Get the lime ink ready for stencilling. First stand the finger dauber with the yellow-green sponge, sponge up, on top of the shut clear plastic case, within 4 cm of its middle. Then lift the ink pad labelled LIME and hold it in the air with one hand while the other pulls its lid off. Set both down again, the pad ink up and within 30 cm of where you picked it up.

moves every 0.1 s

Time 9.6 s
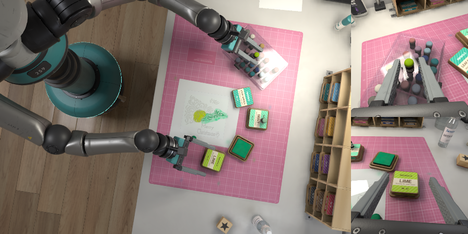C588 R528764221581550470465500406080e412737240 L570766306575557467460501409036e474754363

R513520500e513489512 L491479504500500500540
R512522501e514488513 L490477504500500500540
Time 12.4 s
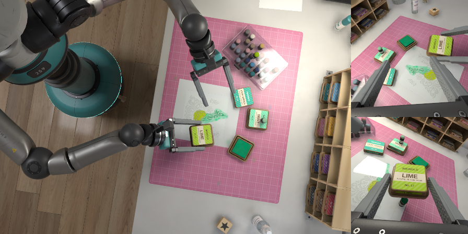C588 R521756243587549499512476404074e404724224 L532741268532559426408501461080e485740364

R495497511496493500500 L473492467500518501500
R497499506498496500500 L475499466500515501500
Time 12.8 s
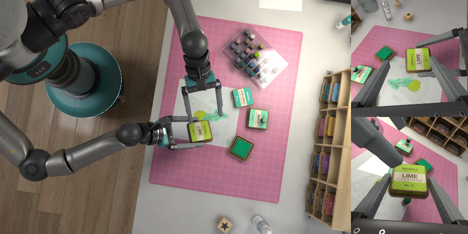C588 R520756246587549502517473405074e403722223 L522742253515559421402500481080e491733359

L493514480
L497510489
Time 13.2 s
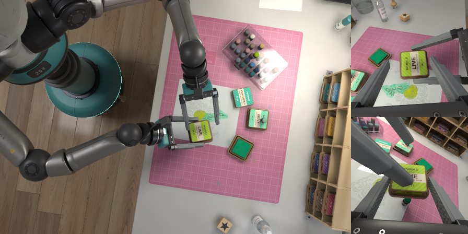C588 R520756246587549502517474405074e403722223 L520745249514559420402500482080e492736356

L500500501
hold
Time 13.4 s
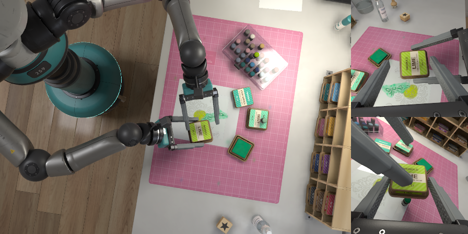C588 R520756246587549502517474405074e403722223 L520745249514559421402500482080e492736356

L500501499
L500508495
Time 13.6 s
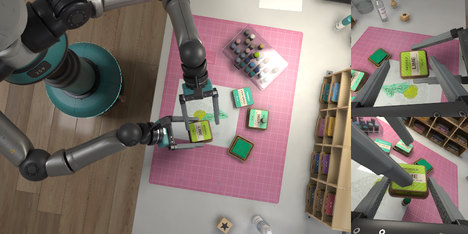C588 R520756246587549502517474405074e403722223 L520745249514559421402500482080e492736356

L499515490
L498517488
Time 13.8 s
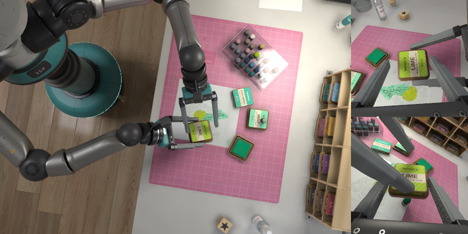C588 R520756246587549502517474405074e404722223 L520749247514559421402500482080e492737354

L499515489500501500500
L499512492
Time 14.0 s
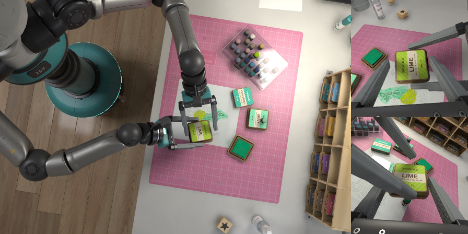C588 R520756246587549502517474405074e404722223 L520753244514559420401500483080e491740352

L500508494
L499504497
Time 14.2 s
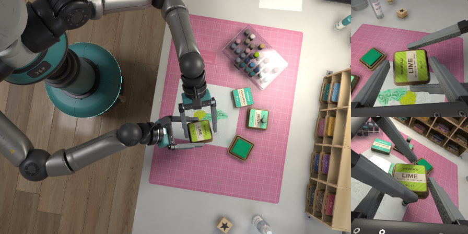C588 R520756246587549502517474405074e404722223 L519754243514559420401500483080e491741351

hold
hold
hold
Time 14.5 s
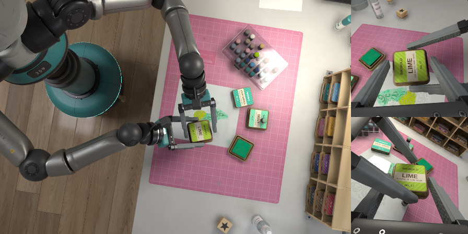C588 R520756246587549502517474405074e404722223 L519754243514559420401500483080e491741351

L501500500500500500475
hold
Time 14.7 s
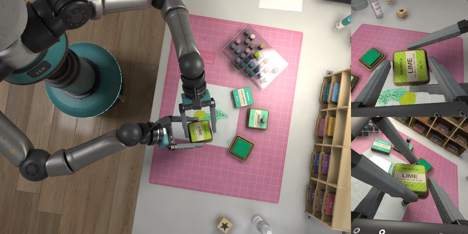C588 R520756246587549502517474405074e404722223 L519754243513559420401500483076e491741351

hold
hold
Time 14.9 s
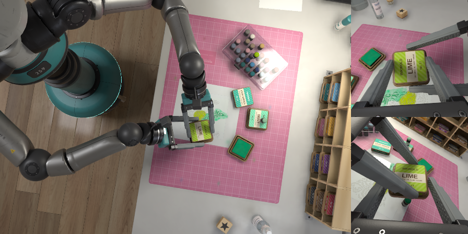C588 R520756246587549502517474405074e404722223 L519754242513559420401500483064e491741351

hold
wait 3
L501497501
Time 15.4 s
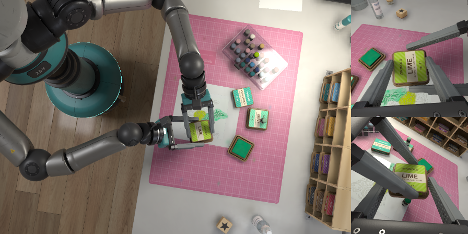C588 R520756246587549502517474405074e404722223 L519754242513559420401500483064e491741351

L500494502
L500490503
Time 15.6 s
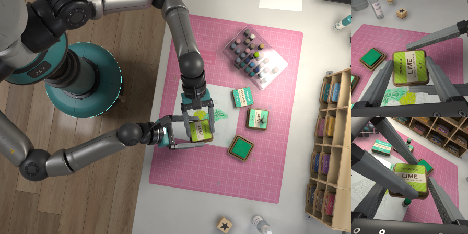C588 R520755246587548503517474405074e404722223 L519753243514559421401500483064e491740351

L499486504
L499481506
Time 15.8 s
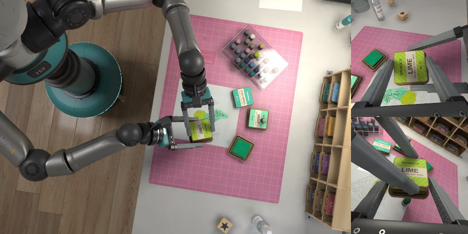C588 R520756246587549502517474405074e404722223 L519749244514559420401500483064e492739351

L499479506
L499479506e503494500
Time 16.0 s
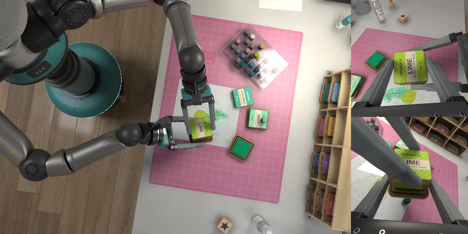C588 R520756246587549502517474405074e403722223 L519744245514559420401500483064e493737352

L499482505e503494500
L499490502
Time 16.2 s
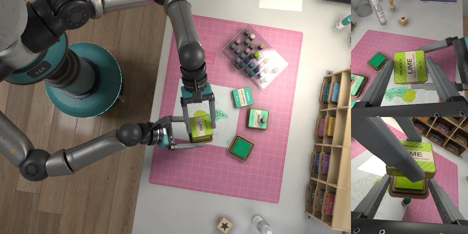C588 R520756246587549502517474405074e403722223 L519741246514559420401500483064e493736352

hold
L499500500
hold
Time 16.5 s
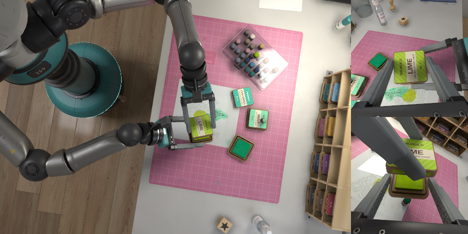C588 R520756246587549502517474405074e403722223 L519741246514559420401500483064e494735352

R499500499 L500501502
R496501492503501500500 L500505513502500501500
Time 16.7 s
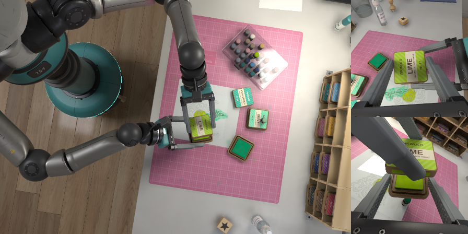C588 R520756245587549502517474405074e403722223 L519741247514559420401500483064e493735352

R491503485505503500500 L499509527504500501500
R487505479506504500500 L499513539506500501500e487498529
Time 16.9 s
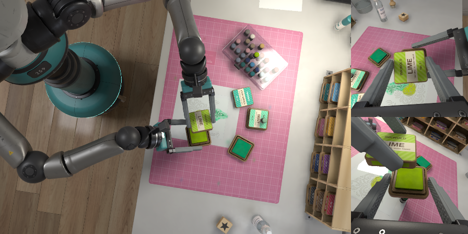C588 R518757242587549502515477404074e401723221 L519743252513561422401500483064e492734358

R485506476507504500500 L498516545507501501500e482508527
R483506473509504501500 L498517548508501501500
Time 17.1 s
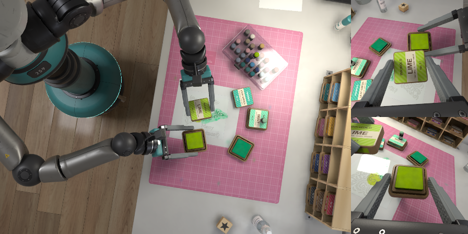C588 R515758237587549502512482402074e397724219 L519746262513565425401500483064e488735364

R482507472509505501500 L499517550508500502500
R482509471509505501500 L499517551508500502500
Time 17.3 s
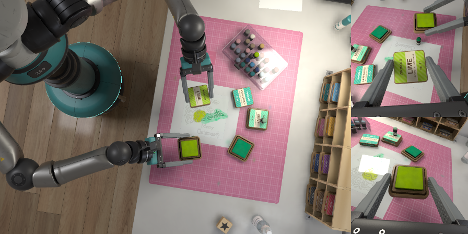C588 R511759231587549502509489401074e393725216 L519750273512569429401500483064e483739368

R484513473508505501500 L499518551508500501500
R487516477506504501500 L499522549508500501500
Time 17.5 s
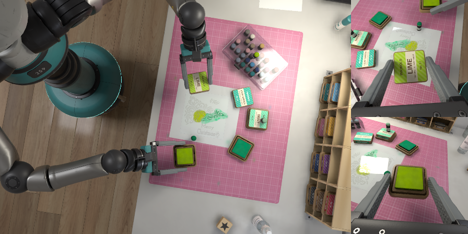C588 R508761226587550502506495400074e388726214 L518752281511572432401500483064e477743372

R490520484504503500500 L499526545507500502500
R493522490503501500500 L500532533505500501500
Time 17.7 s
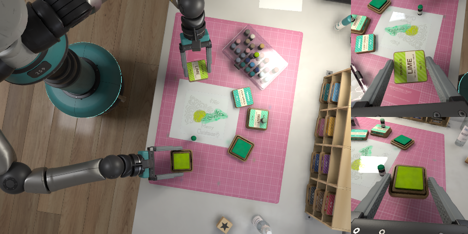C588 R505766221587550502503499400074e386728214 L518759294511576436401500483064e472746374

R496521493 L500537520504500501500
R499518496 L500535510
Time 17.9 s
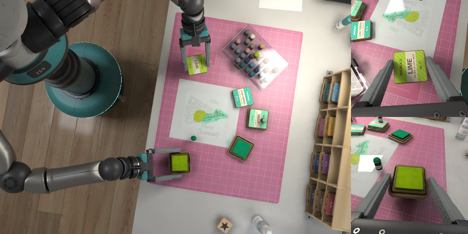C588 R504771219587550503503501400074e385729214 L518767299510578439401500483064e467749376

R500514499500501500500 L500529504
R499510500 L500521502
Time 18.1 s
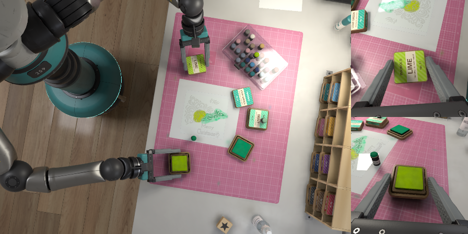C588 R504774219587550502502501400074e386731215 L518773300510579439401499483064e464751376

R499508499 L500514501
L500507501
